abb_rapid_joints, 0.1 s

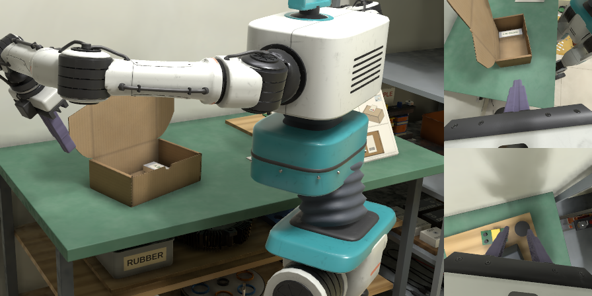R joints 101 78 -118 47 99 -65 18, 418 -764 95, 17 -19 -97, -76 -65 -1, 49. L joints 99 53 -103 77 126 -80 -81, 508 255 170, -9 -49 -87, -98 18 0, 0. Torso joints 385. Base. Camera -509 1312 707, 48 -81 -35, -85 -52 4
T_ROB_R: MoveAbsJ [101.4,77.6,-118.4,47.3,99.4,-64.7,18.5], vmax, fine, tool0;
T_ROB_R: g_MoveTo 48.6;
T_ROB_L: MoveAbsJ [98.8,53.5,-103.0,77.2,126.1,-80.0,-81.5], vmax, fine, tool0;
T_ROB_L: g_MoveTo 0.0;
Set_torso [385.5];
Set_base [0.0,0.0,0.0];

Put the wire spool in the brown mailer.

T_ROB_R: MoveAbsJ [97.0,77.0,-118.4,44.0,102.4,-60.9,16.6], vmax, fine, tool0;
T_ROB_L: MoveAbsJ [98.7,53.5,-103.0,77.0,126.1,-80.1,-81.5], vmax, fine, tool0;
